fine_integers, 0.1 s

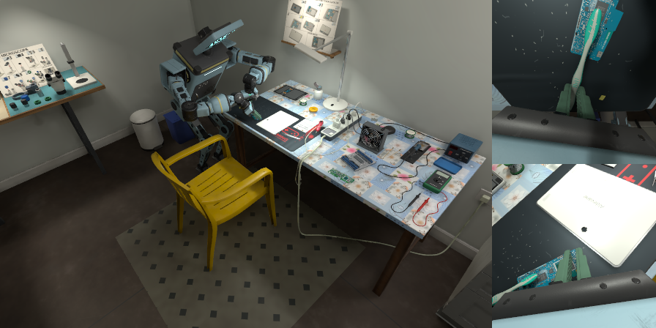R 593 -9 21, 45 48 -75, 71 -70 -1, 10. L 431 76 23, -20 10 -98, -46 -89 0, 13. Base. Camera 1619 -1244 1035, -52 54 -66, 76 65 -6
59341,-946,2149,-24951,-10401,-9269,961,43109,7563,2282,-29848,7186,3326,1253,0,0,0

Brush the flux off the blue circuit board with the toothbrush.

59313,-957,1767,-25012,-10407,-9180,977,42720,7698,2083,-29851,7196,3323,5,-1,20,-1
